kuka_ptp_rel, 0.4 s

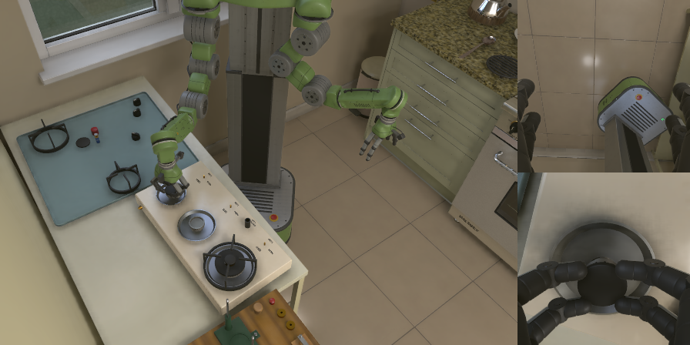R joints 7 1 53 60 120 147 44, 533 -255 891, 1 -2 -100, 34 94 -1, 22, tips 18 -21 129, 18 18 129, -18 17 129, -18 -19 129. L joints 65 -34 82 66 62 -151 129, 228 516 911, 0 0 -100, 66 -75 0, 126, tips 18 74 147, 18 -74 147, -18 -74 147, -18 74 147. Torso joints 711. Base. Camera 1580 127 2235, -66 -4 -75, -10 99 3

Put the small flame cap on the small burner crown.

R: PTP_REL {A1 0.00, A2 0.06, A3 -0.03, A4 -0.03, A5 0.00, A6 0.00, A7 0.00}
R: GRIP(25.8)
R: SET_thumb({thumb_x 0.1, thumb_y -8.2, thumb_z 2.7})
R: SET_index({index_x 0.0, index_y 12.8, index_z 5.6})
R: SET_middle({middle_x 0.0, middle_y 14.2, middle_z 6.6})
R: SET_ring({ring_x 0.0, ring_y -15.1, ring_z 6.5})
